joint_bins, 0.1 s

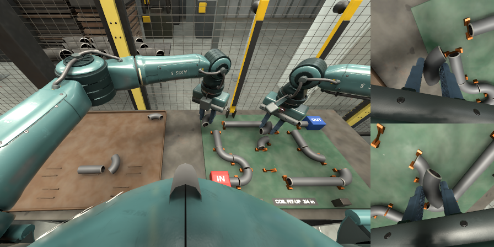R joints 106 63 -115 111 -86 77 90, 422 -297 85, 0 1 -100, 70 72 1, 28. L joints 89 -2 -93 70 -89 87 -139, 467 -81 86, -1 1 -100, -52 -85 0, 28. Torso joints 334. Base. Head 0 49. Camera 107 0 469, 66 0 -75, 0 -100 0

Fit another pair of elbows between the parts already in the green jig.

127 134 128 125 126 128 121 2 127 117 128 112 128 128 111 2 128 128 128 128 128 128
